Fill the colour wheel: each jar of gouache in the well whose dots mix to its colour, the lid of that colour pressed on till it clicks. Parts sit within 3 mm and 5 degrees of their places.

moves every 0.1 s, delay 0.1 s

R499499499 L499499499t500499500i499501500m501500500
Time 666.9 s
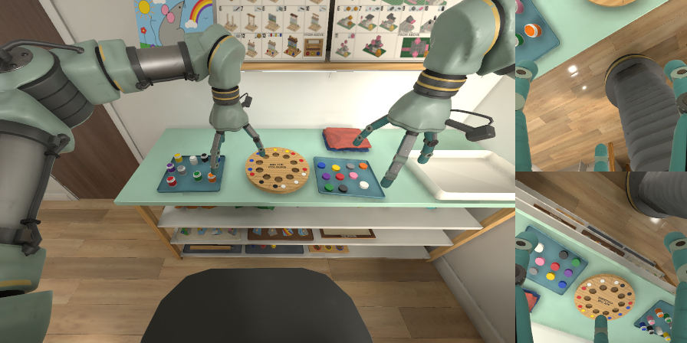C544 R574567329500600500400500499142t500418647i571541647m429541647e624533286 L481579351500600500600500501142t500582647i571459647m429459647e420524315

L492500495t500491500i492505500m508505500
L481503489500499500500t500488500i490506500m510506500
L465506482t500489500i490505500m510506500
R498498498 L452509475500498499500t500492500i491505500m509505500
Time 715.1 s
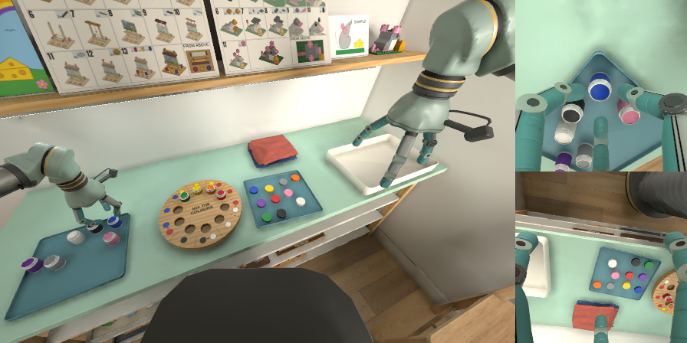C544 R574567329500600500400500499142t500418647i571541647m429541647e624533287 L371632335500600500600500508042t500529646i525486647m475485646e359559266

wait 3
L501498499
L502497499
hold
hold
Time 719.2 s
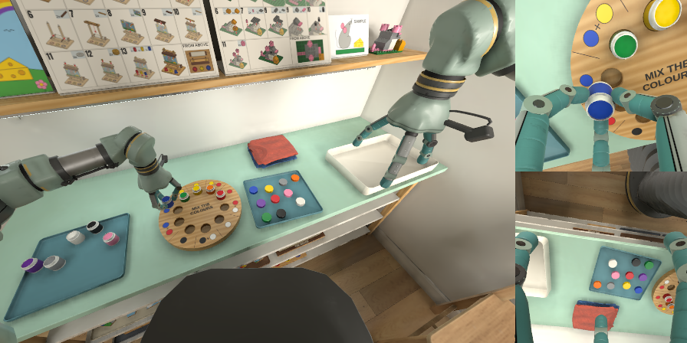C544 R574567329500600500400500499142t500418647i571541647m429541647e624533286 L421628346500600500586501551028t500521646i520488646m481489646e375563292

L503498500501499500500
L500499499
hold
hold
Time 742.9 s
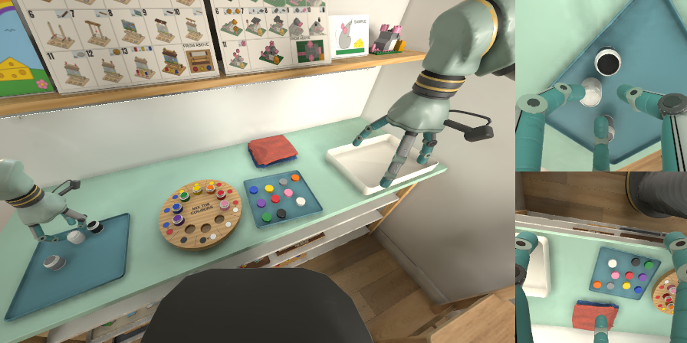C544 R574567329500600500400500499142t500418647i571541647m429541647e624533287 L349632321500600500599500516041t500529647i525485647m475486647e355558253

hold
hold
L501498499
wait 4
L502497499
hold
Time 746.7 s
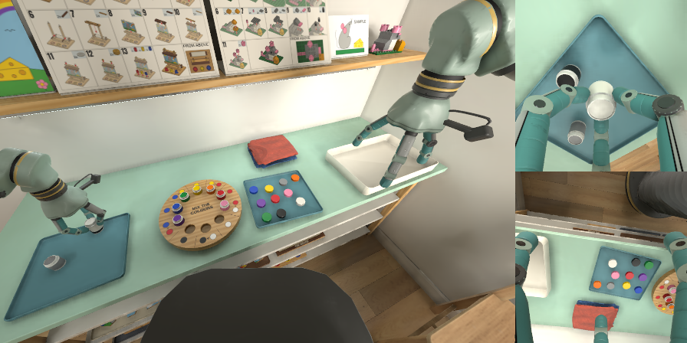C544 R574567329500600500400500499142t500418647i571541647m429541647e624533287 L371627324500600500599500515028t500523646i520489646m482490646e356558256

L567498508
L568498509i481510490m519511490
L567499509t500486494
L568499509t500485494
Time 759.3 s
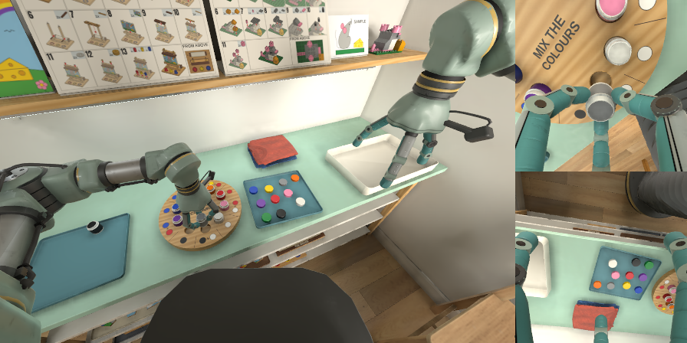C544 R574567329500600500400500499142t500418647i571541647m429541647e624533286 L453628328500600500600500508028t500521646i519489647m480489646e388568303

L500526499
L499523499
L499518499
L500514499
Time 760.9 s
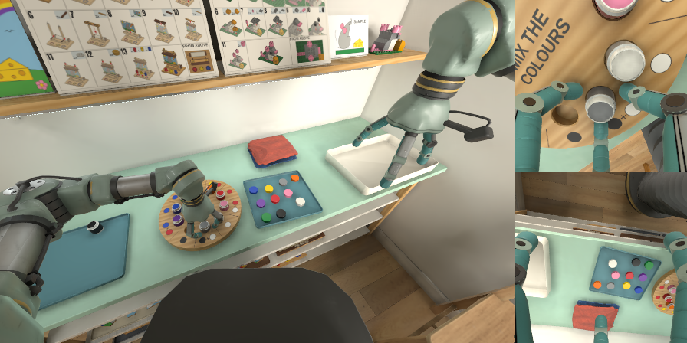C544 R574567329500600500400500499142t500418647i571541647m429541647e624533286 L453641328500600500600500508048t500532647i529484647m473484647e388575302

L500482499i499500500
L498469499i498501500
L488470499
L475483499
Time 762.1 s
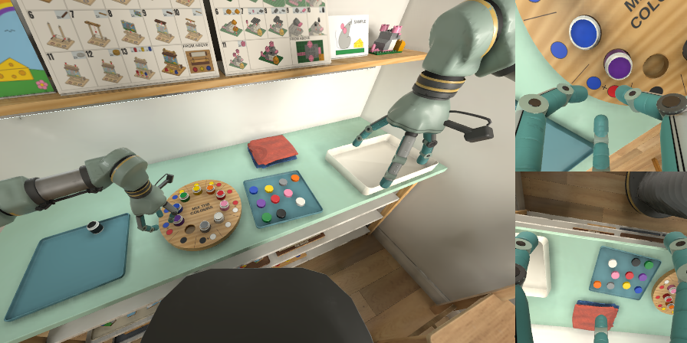C544 R574567329500600500400500499142t500418647i571541647m429541647e624533286 L417632329500600500600500508037t500527646i523487646m477487646e368564282

L436499499t500501500
L436499500
L436498500
L437498500
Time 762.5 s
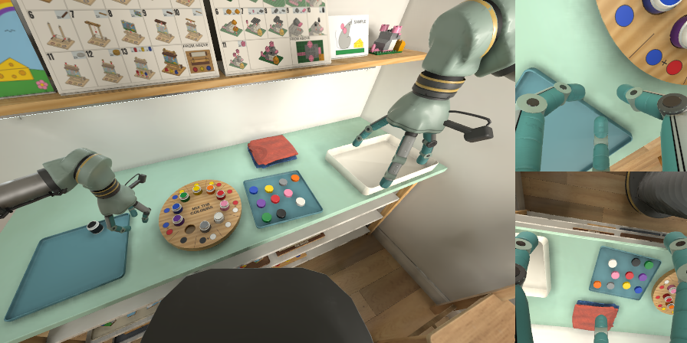C544 R574567329500600500400500499142t500418647i571541647m429541647e624533286 L395632329501600500600499508042t500529647i525485647m475485647e361562270

L437498499
L438499500
L440499500
L443499500
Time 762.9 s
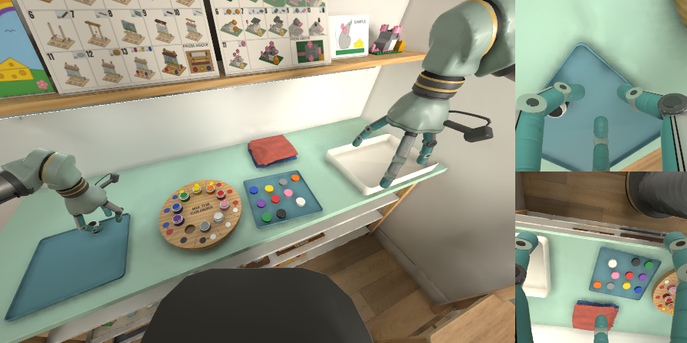C544 R574567329500600500400500499142t500418647i571541647m429541647e624533287 L373632330501600500600499508042t500529647i525485647m475485647e358560262

L454498499
L466498499
L482498499
hold
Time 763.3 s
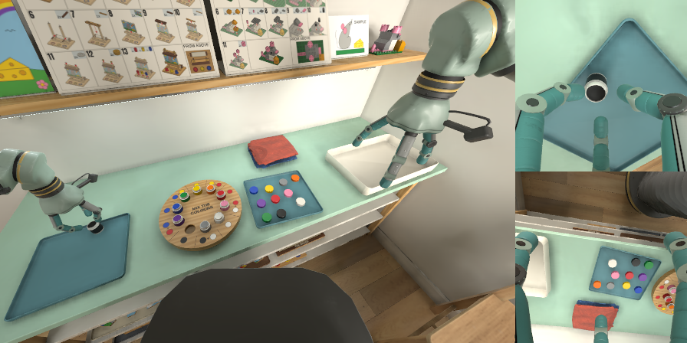C544 R574567329500600500400500499142t500418647i571541647m429541647e625533287 L357632330501600500600499508042t500529647i525485647m475485647e357560260

hold
hold
hold
hold
L502498499
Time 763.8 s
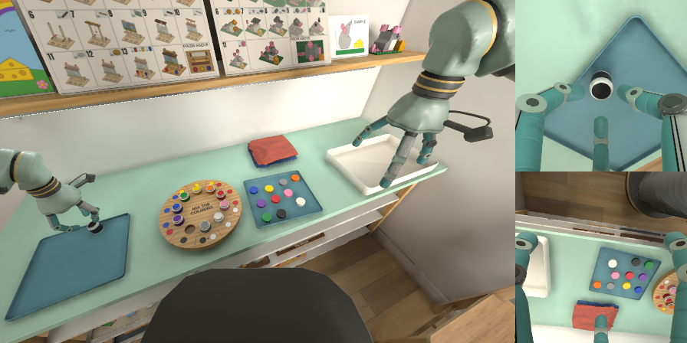C544 R574567329500600500400500499142t500418647i571541647m429541647e624533287 L356632330500600500600500508042t500529647i525485647m475485647e357560260

hold
hold
hold
L501509499
L501519499
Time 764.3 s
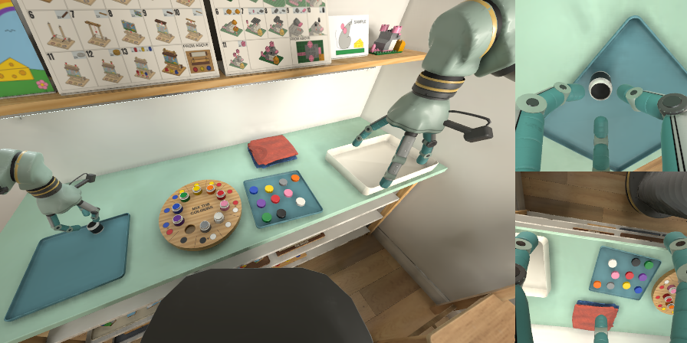C544 R574567329500600500400500499142t500418647i571541647m429541647e624533287 L356632330500600500600500508042t500529647i525485647m475485647e357560260

L501525499
L501522499
L501515499
L501509499
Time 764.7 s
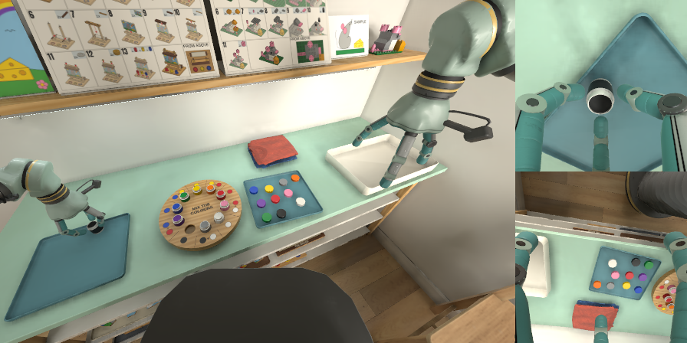C544 R574567329500600500400500499142t500418647i571541647m429541647e624533286 L356640330500600500600500508042t500529647i525485647m475485647e358562261

hold
hold
hold
Lt500496500i496502500m504502500
Lt500495500i491505500m504503500
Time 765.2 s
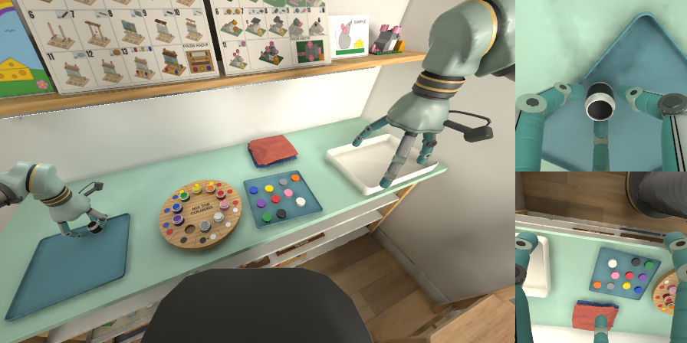C544 R574567329500600500400500499142t500418647i571541647m429541647e624533287 L356642330500600500600500508042t500529647i525485647m475485647e358563262

Lt500495500i496503500m504503500
Lt500495500i495503500m505503500
Lt500495500i500500499m501500500
Lt500495498i492504497m508504497
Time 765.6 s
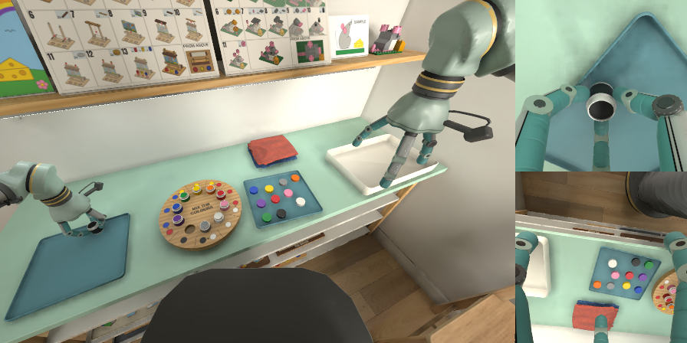C544 R574567329500600500400500499142t500418647i571541647m429541647e624533286 L356642330500600500600500508031t500523647i520489647m479488647e358563262

Lt500489495i484509492m515509492
Lt500485492i478513488m521513488
L501497499
L504486499500501500500m520511489
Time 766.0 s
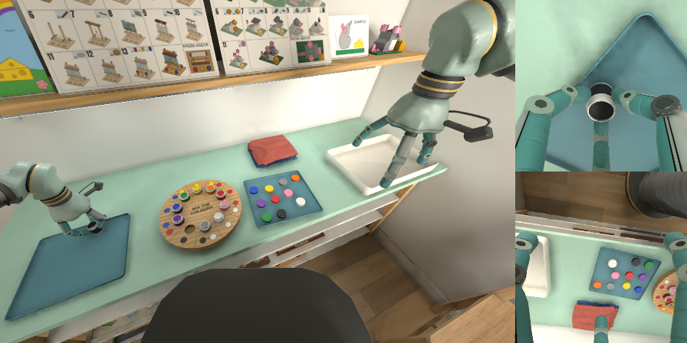C544 R574567329500600500400500499142t500418647i571541647m429541647e624533286 L356642330500600500600500508028t500521646i519490646m480489646e358563262

L510474499500502500500i480511489
L525465499500505500500
L542464498500509500500
L556471498500512500500
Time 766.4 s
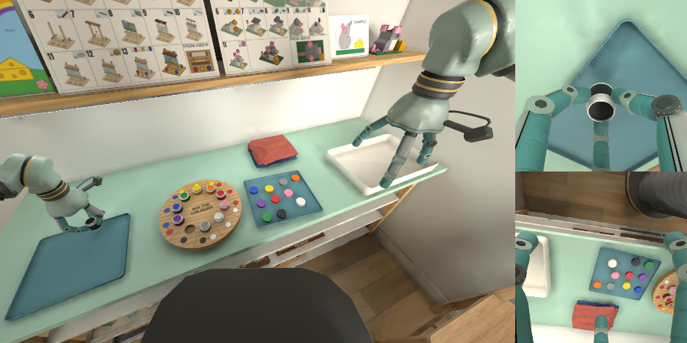C544 R574567329500600500400500499142t500418647i571541647m429541647e625533286 L361634330500600500600500504028t500521646i519490646m480489646e358561260

L563480498500513500500
L566490497500514500500
L567495498500514500500
L567497497500514500500e511501528
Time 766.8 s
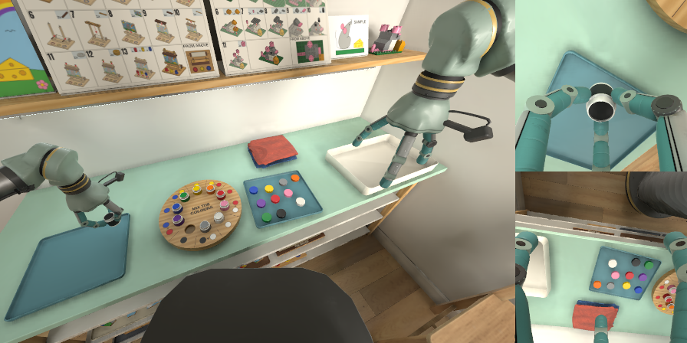C544 R574567329500600500400500499142t500418647i571541647m429541647e624533287 L382628329500600500599500488028t500521646i519490646m480489646e358559262

L567498498500514500500
L567498497500514500500
L567499497500515499500
L567499497499514499500
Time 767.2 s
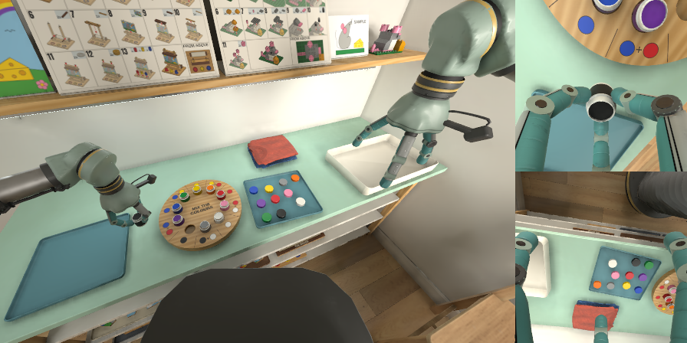C544 R574567329500600500400500499142t500418647i571541647m429541647e624533286 L405628328499600500596501472028t500521646i519490646m480489646e362560272

L566499497500514499500
L565499498500514500500
L561499497500513500500
L550499498500511500500
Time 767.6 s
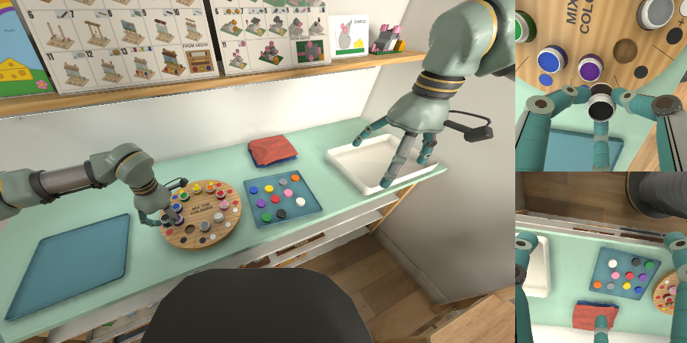C544 R574567329500600500400500499142t500418647i571541647m429541647e624533286 L428628328500600500590500456028t500521646i519490646m480489646e370562285

L536498498500508500500
L520498498
hold
L502499499500500499500
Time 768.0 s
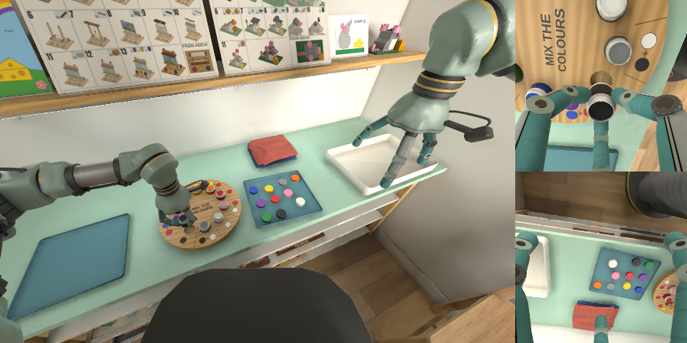C544 R574567329500600500400500499142t500418647i571541647m429541647e624533286 L440628327499600500585501448028t500521646i519490646m480489646e378563295

hold
hold
L499499499
hold
L499505499
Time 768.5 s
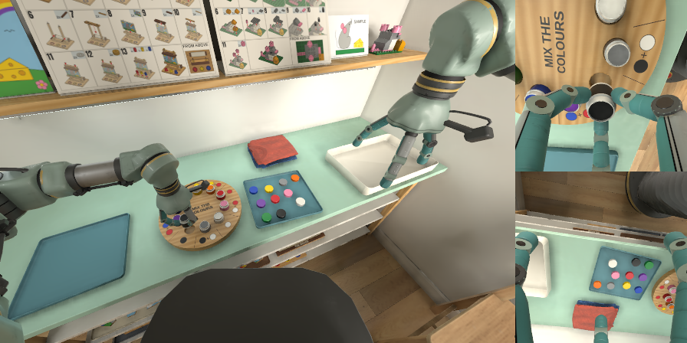C544 R574567329500600500400500499142t500418647i571541647m429541647e624533286 L440628327500600500585500448028t500521646i519490646m480489646e378563295

L500515499
L500523499
L500524499
L500520499
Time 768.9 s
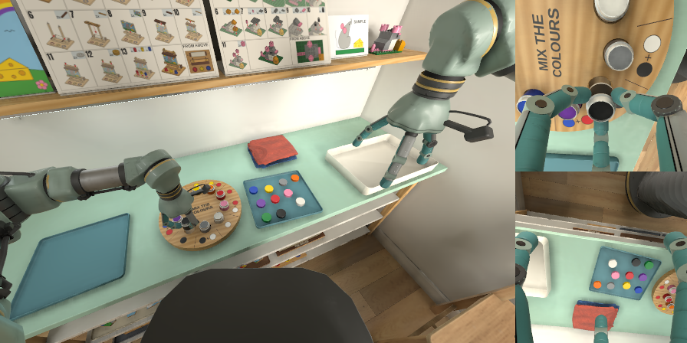C544 R574567329500600500400500499142t500418647i571541647m429541647e624533286 L440633327500600500585500448028t500521646i519490646m480489646e378566295

L500516499
L500512499
L500509499
L500506499t500493497i489506495m510506495
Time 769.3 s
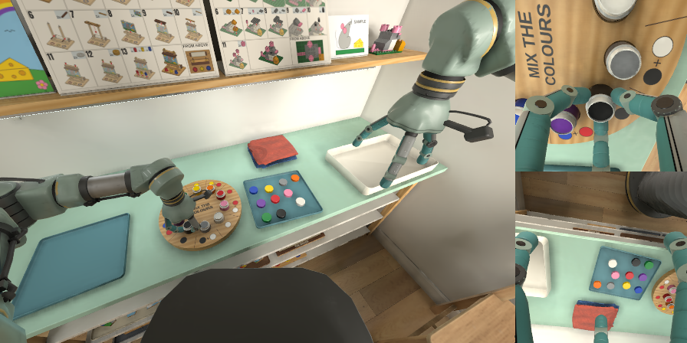C544 R574567329500600500400500499142t500418647i571541647m429541647e624533286 L440639327500600500585500448028t500521646i518489646m480488646e379569295

Lt500499500i499500500m501500500
Lt500501500i501499500m499499500
Lt500502500i502499500m498499500
Lt500504500i503499500m497498500
Lt500508500i507496500m494497500
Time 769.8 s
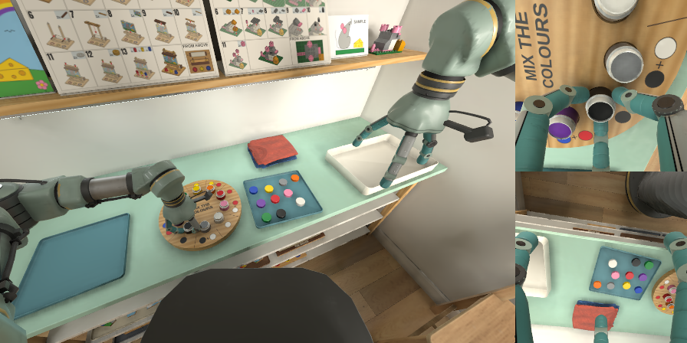C544 R574567329500600500400500499142t500418647i571541647m429541647e624533286 L440640327500600500585500448032t500523646i520488647m478487646e379570295

Li507496500
Lt500505500m497498500
hold
Li501500500
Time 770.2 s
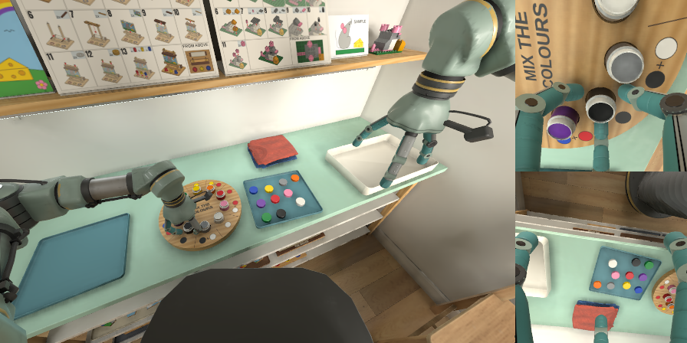C544 R574567329500600500400500499142t500418647i571541647m429541647e624533286 L440640327500600500585500448046t500530646i527484647m473484646e379570295

L500489499t500501500
L500472499
L498465504500504500500
L495473513500510500500
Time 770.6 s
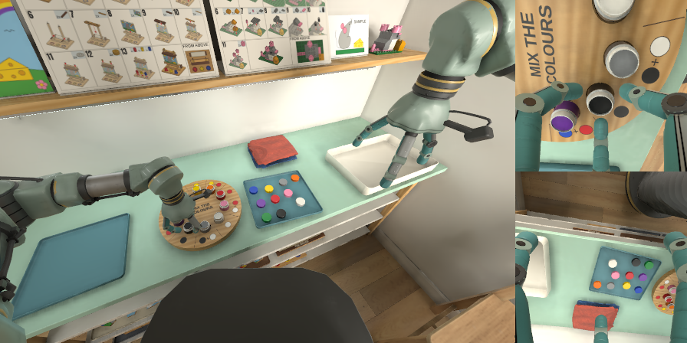C544 R574567329500600500400500499142t500418647i571541647m429541647e624533286 L441635327500600500585500448047t500532646i528484647m473484646e379568295

L492489522500516500500
L490497529500520500500
L489499530500520500500t500499500i497502499m503502499
L490499528500519500500t500494498i491505497m509506497
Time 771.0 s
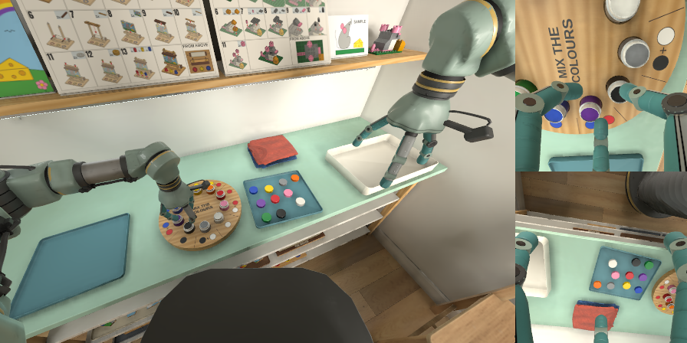C544 R574567329500600500400500499142t500418647i571541647m429541647e624533286 L438631335500600500574500433047t500532646i528484647m473484646e379563296

L492499520501515500500t500498500i496502499m503502499
Lt500492498i490505497m510506497
L498498503t500502502i504497502m496497502
Li505497502m495497502
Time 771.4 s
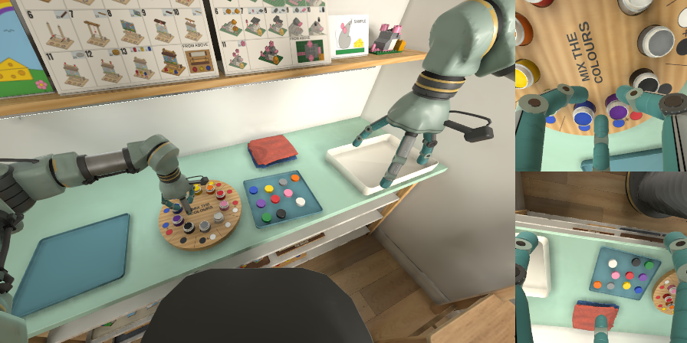C544 R574567329500600500400500499142t500418647i571541647m429541647e624533286 L435631342500600500562500422032t500526645i520488644m480489644e381561298

hold
Lt500502500
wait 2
L499499498
hold
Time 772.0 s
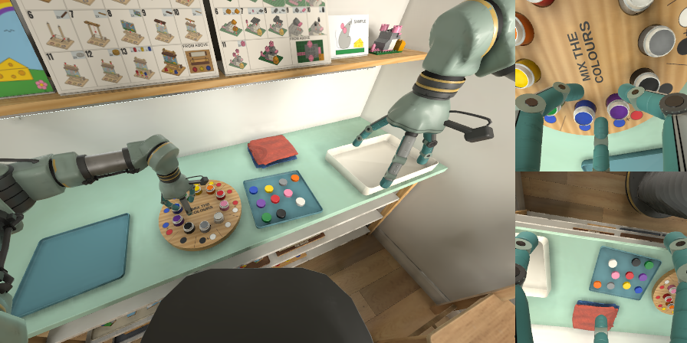C544 R574567329500600500400500499142t500418647i571541647m429541647e624533286 L435631342500600500562500422044t500530646i526485647m474485647e381561298

hold
L500499499
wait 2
B501497497
B504487490
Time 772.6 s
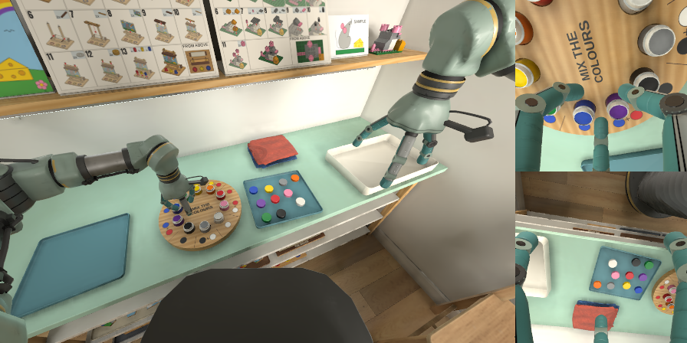C544 R574567329500600500400500499142t500418647i571541647m429541647e624533286 L435631342500600500562500422044t500530646i526485647m474485647e381561298

B508473480
B511458470
B514447461
B516439455
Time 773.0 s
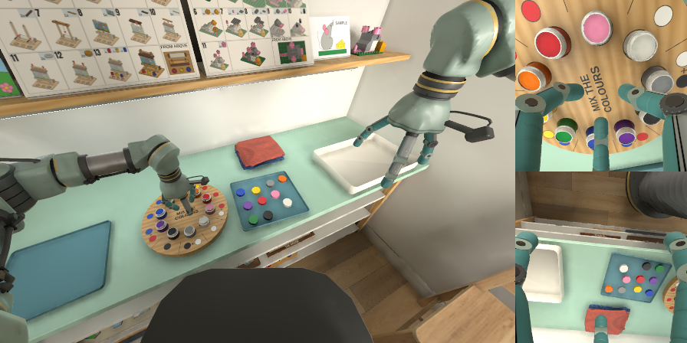C544 R576567329501600500400501499142t500418647i571541647m429541647e624534287 L437632342501600500562500422044t500530646i526485647m474485647e380561296

B517436453
L498499498 B516437454
L496499497500500500500 B514443458
B512453464
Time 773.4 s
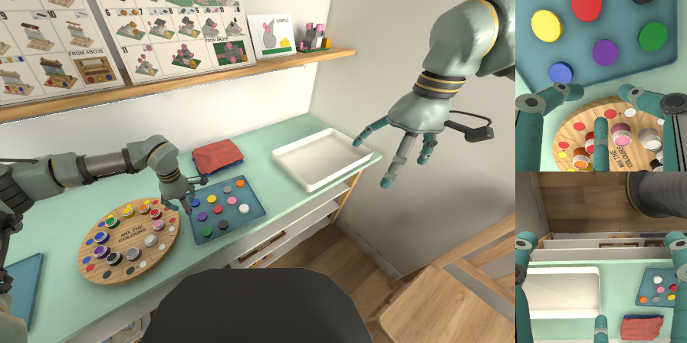C544 R574568329500600500400500499142t500418647i571541647m429541647e619533286 L435631341500600500562500422044t500530646i526485647m474485647e376561294

B509465473
B506479484
hold
hold
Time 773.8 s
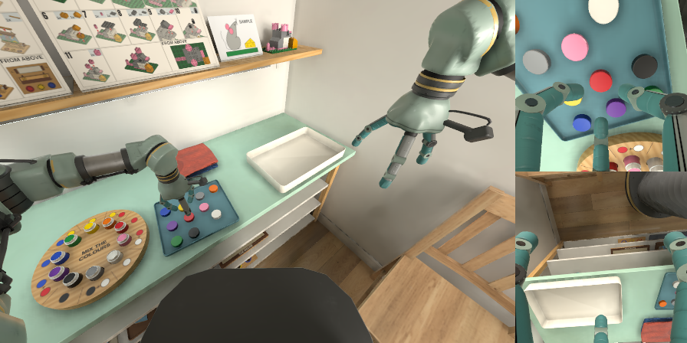C544 R573567329499600500400499499142t500418647i571541647m429541647e621533286 L433631341499600500562500422044t500530646i526485647m474485647e377561297

L497500499
hold
hold
hold
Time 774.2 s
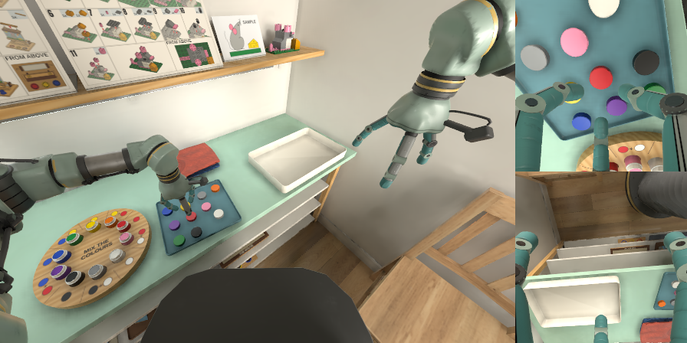C544 R574567329500600500400500499142t500418647i571541647m429541647e625533287 L436631342500600500562500422044t500530646i526485647m474485647e382561298

hold
hold
hold
L499507498
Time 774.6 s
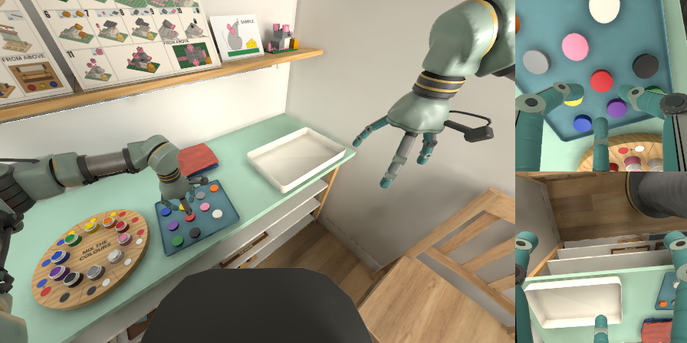C544 R574567329500600500400500499142t500418647i571541647m429541647e624533286 L435631342500600500562500422044t500530646i526485647m474485647e381561298

L500515498
L500521498
L500520499
R500499499 L500519499
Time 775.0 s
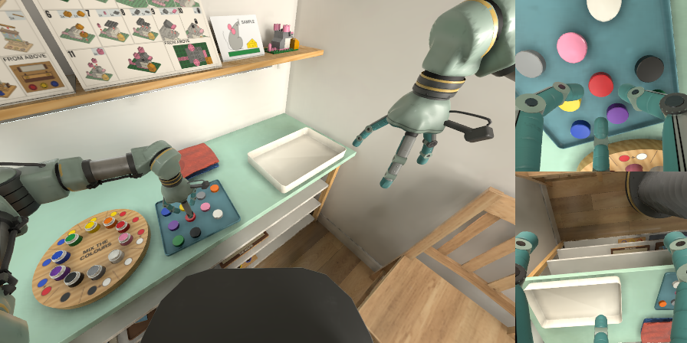C544 R574567329500600500400500499142t500418647i571541647m429541647e624533286 L435636342500600500562500422044t500530646i526485647m474485647e381564298

L500518499
L500519498
L500518499
L500514499
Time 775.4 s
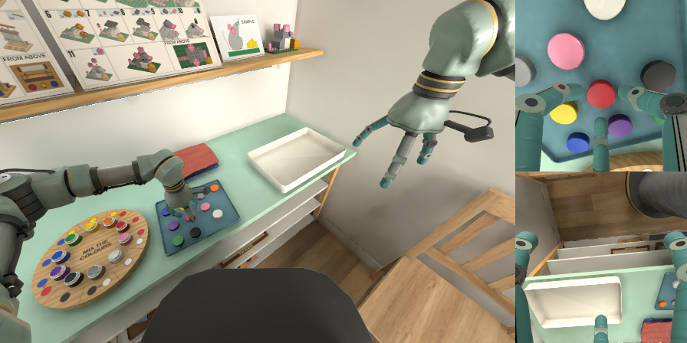C544 R574567329500600500400500499142t500418647i571541647m429541647e624533286 L435643342500600500562500422044t500530646i526485647m474485647e382567298

L500508500
L500503499
hold
Lt500492500i493504500m507504500
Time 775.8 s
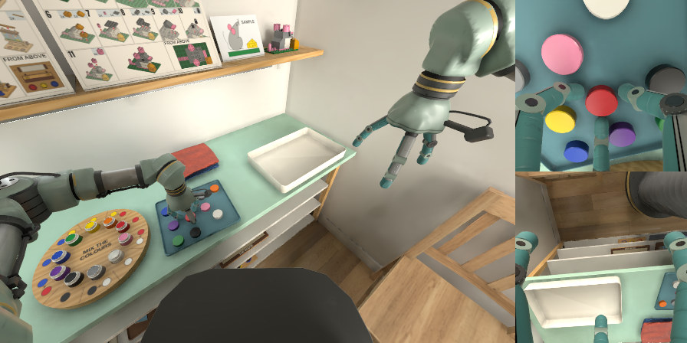C544 R574567329500600500400500499142t500418647i571541647m429541647e624533286 L435646342500600500562500422044t500530646i526485646m474485646e382569298

Lt500498499i497502499m504502499
Lt500491497i488507496m512507496
Lt500486494i481511491m521512491
Lt500484494i481511490m521512490
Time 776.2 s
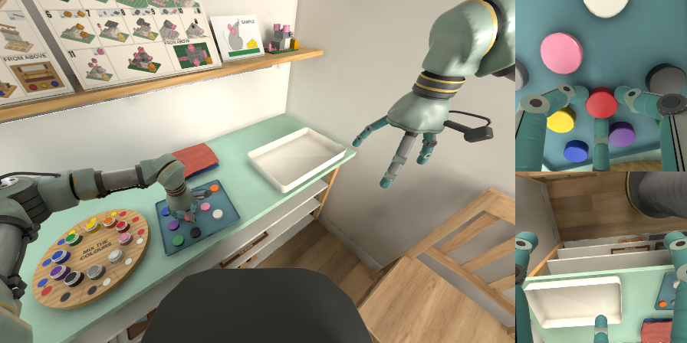C544 R574567329500600500400500499142t500418647i571541647m429541647e624533286 L435646342499600500562500422033t500525645i520488645m478487645e383569298

Lt500486495i483510492m519511491
L499494499
L497483498500499500500
L488470496500496500500
L476461493500492500500
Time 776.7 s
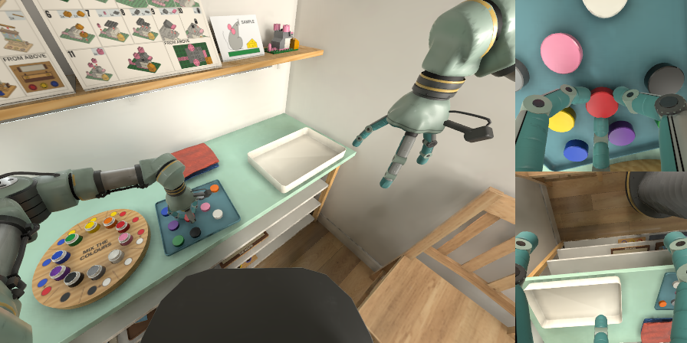C544 R574567329500600500400500499142t500418647i571541647m429541647e624533286 L435645342500600500562500422030t500524645i519489645m479488645e382569298

L461462489500487500500
L451469486500483500500
L444480484500481500500
L440489484500480500500
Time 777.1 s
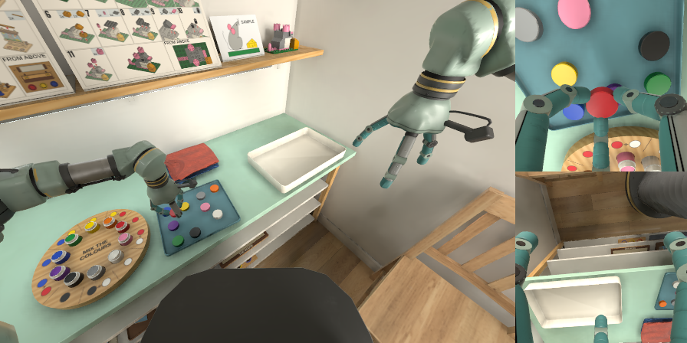C544 R574567329500600500400500499142t500418647i571541647m429541647e624533286 L424633339500600500572500430030t500524645i519489645m479488645e374562290

L439495484500479500500
L439497484500479500500
L441498484500480500500t500486494i483509491m517511492
L443499484500481500500
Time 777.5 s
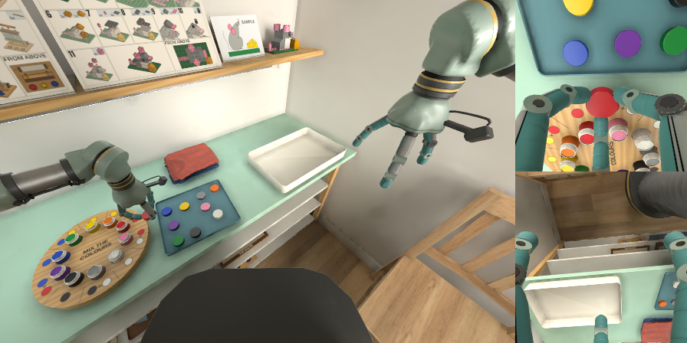C544 R574567329500600500400500499142t500418647i571541647m429541647e624533286 L403630334500600500587500450030t500524645i519489645m479488645e364559276

L451499486500483500500
L463499489500487501500
L477499494500491501500
L488499497
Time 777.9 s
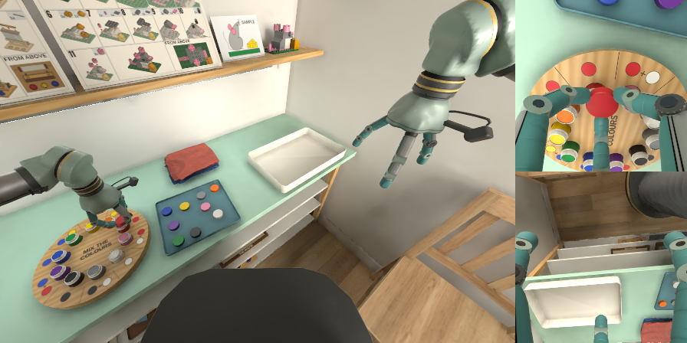C544 R574567329500600500400500499142t500418647i571541647m429541647e625533287 L386630329500600500595500469030t500524645i519489645m479488646e359559265

hold
hold
hold
hold
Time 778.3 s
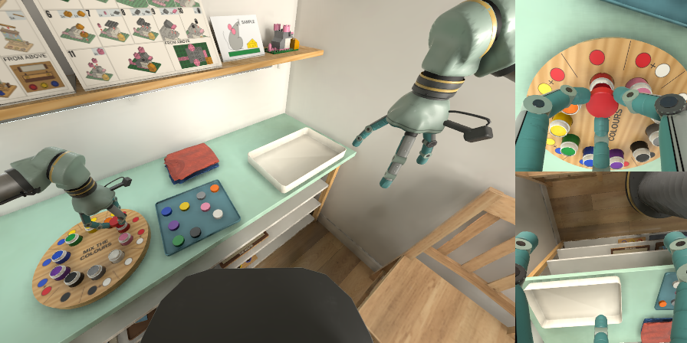C544 R574567329500600500400500499142t500418647i571541647m429541647e624533286 L382631328500600500596500473030t500524645i519489645m479488646e358559263

hold
L501498499
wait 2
L501504500
L501510500
L501513500
L500512499
